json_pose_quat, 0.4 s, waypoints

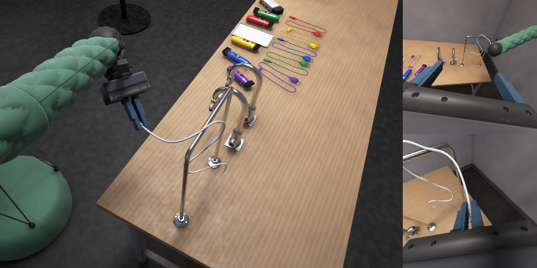R 674 -380 351, 25 -77 -58, -90 -41 15, 7. L 580 137 597, 51 -78 -38, -84 -54 -2, 110. Camera 646 -868 967, 22 56 -80, 96 -25 9
{"right": {"position": [0.674, -0.380, 0.351], "rotation": [0.303, 0.765, -0.453, 0.342], "gripper": 0.007}, "left": {"position": [0.580, 0.137, 0.597], "rotation": [0.261, 0.726, -0.401, 0.494], "gripper": 0.110}}

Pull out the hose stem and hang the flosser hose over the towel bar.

{"right": {"position": [0.725, -0.411, 0.227], "rotation": [0.290, 0.706, -0.515, 0.390], "gripper": 0.000}, "left": {"position": [0.580, 0.137, 0.598], "rotation": [0.261, 0.725, -0.401, 0.495]}}
